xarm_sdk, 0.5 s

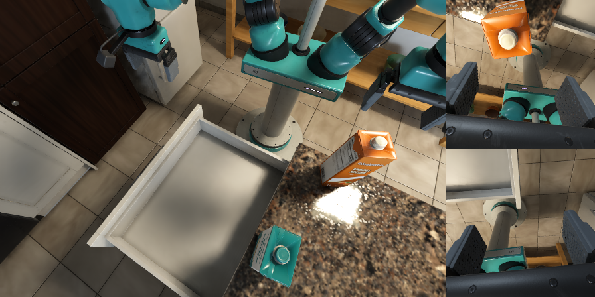R 624 -307 1162, 2 -1 -100, 0 -100 1, 94. L 584 221 1226, 0 0 -100, 0 -100 0, 94. Camera 931 27 1549, -39 -19 -90, -41 91 -1
right.set_servo_cartesian([623.8, -306.6, 1162.1, 179.6, -1.0, 0.3])
right.set_gripper_position(850)
left.set_servo_cartesian([583.7, 220.7, 1226.4, 180.0, 0.0, 0.0])
left.set_gripper_position(850)

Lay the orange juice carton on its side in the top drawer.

right.set_servo_cartesian([598.8, -210.2, 1152.1, 175.9, -11.5, 3.1])
left.set_servo_cartesian([583.7, 220.6, 1226.5, 180.0, 0.0, 0.0])
